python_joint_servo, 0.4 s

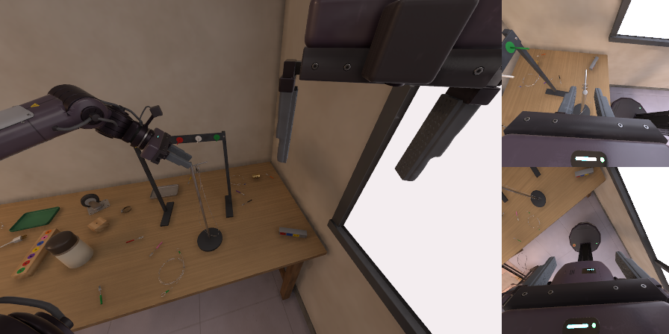R joints 162 17 -124 91 83 115 -44, 306 -29 1485, 0 0 -100, 0 -100 0, 110. L joints -15 106 24 98 -53 45 65, 522 339 1270, 36 -62 -70, -87 -49 0, 33. Torso joints 856. Base. Camera 139 25 1582, 77 20 -60, 26 -97 0
right.servo_j([2.821, 0.305, -2.162, 1.580, 1.448, 2.009, -0.762])
right.gripper.move(0.110)
left.servo_j([-0.270, 1.850, 0.415, 1.707, -0.919, 0.780, 1.137])
left.gripper.move(0.033)
torso.move(0.856)
base.move(0.000, 0.000, 0.000)

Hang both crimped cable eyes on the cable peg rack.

left.servo_j([-0.356, 1.868, 0.436, 1.734, -0.822, 0.746, 1.186])
